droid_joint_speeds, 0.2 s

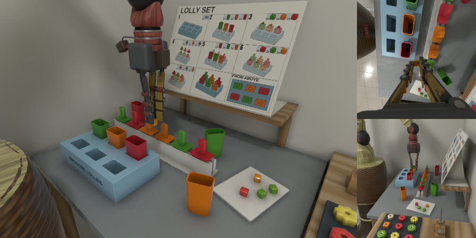R joints 12 -3 38 109 -1 36 72, 455 -90 173, 1 -1 -100, 99 11 1, 16. Torso joints 244. Camera 74 -431 394, 75 51 -42, 57 -82 1

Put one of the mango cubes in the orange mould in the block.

[-0.49, -0.19, 0.06, 0.23, -0.01, -0.11, 0.86, 0.88, 0.000]
